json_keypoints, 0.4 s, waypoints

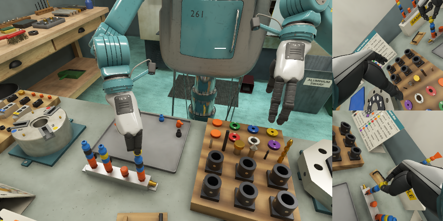R 570 -100 170, -1 0 -100, 86 50 0, 1, tips 15 35 124, 16 57 125, 7 45 62. L 417 193 248, 0 0 -100, -100 0 0, 96, tips 15 12 123, 21 -106 124, 4 -106 125. Base. Camera 844 64 533, -74 -23 -63, -28 96 -2
{"right": {"points": [570.3, -100.1, 289.7, 560.4, -105.4, 169.8, 578.8, -94.7, 169.7], "thumb": [15.3, 34.8, 124.0], "index": [15.9, 57.3, 125.3], "middle": [6.5, 44.9, 62.3]}, "left": {"points": [417.3, 192.9, 367.8, 359.3, 193.0, 247.8, 475.3, 193.0, 247.8], "thumb": [15.2, 12.0, 123.1], "index": [21.2, -105.7, 124.2], "middle": [4.1, -106.2, 125.3]}, "base": [0.0, 0.0, 0.000]}

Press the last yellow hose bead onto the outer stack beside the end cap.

{"right": {"points": [569.8, -100.4, 283.1, 561.0, -105.4, 163.1, 578.3, -95.3, 163.1], "thumb": [16.3, 50.6, 118.9], "index": [18.7, 43.5, 120.0], "middle": [6.5, 44.9, 62.1]}, "left": {"points": [417.3, 192.8, 368.0, 359.2, 192.8, 248.0, 475.2, 192.9, 248.0]}, "base": [-0.1, 0.0, 0.000]}
